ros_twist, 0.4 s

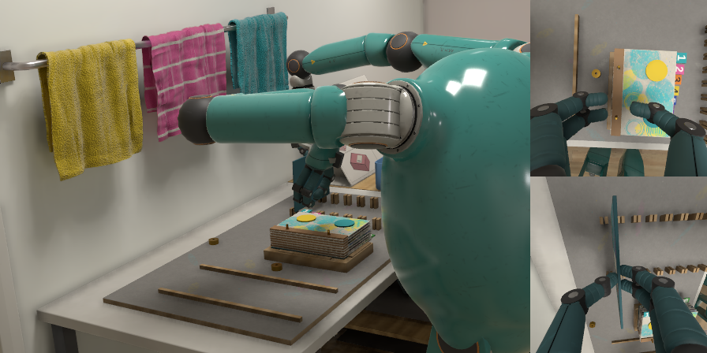R 611 -111 167, -9 0 -100, -93 -35 8, 0, tips 0 -8 145, 12 8 147, -12 8 147. L 334 124 152, 31 13 -94, 34 -94 -1, 27, tips 0 23 130, 12 -21 131, -12 -21 131. Base. Camera -927 1153 655, 78 -57 -26, -60 -80 -7

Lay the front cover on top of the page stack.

right_twist: {linear: {x: -0.117, y: 0.041, z: 0.085}, angular: {x: 0.79, y: 0.06, z: 0.85}}
right_gripper: {position: 0.000}
right_thumb: {thumb_x: 0.000, thumb_y: 0.018, thumb_z: -0.014}
right_index: {index_x: 0.000, index_y: -0.016, index_z: -0.008}
right_middle: {middle_x: 0.000, middle_y: -0.018, middle_z: -0.010}
left_twist: {linear: {x: 0.000, y: 0.000, z: 0.000}, angular: {x: 0.00, y: 0.00, z: 0.00}}
left_gripper: {position: 0.027}
left_thumb: {thumb_x: 0.000, thumb_y: 0.000, thumb_z: 0.000}
left_index: {index_x: 0.000, index_y: 0.000, index_z: 0.000}
left_middle: {middle_x: 0.000, middle_y: 0.000, middle_z: 0.000}
cmd_vel: {linear: {x: 0.000, y: 0.000}, angular: {z: 0.000}}
